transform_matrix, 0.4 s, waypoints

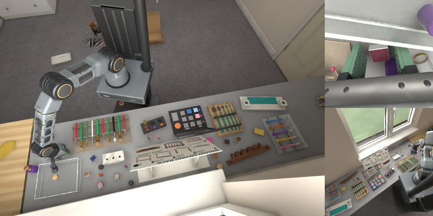R 564 -218 799, 0 0 -100, 65 -76 0, 48. Base. Camera 633 385 1804, -43 -7 -90, -17 98 1
matrix: 0.764 0.645 0.003 0.564 0.645 -0.764 0.003 -0.218 0.004 -0.001 -1.000 0.799; gripper: 0.048
base: 0.000 0.000 0.000

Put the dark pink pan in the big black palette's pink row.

matrix: 0.769 0.639 0.006 0.563 0.639 -0.769 0.001 -0.217 0.006 0.003 -1.000 0.799; gripper: 0.042
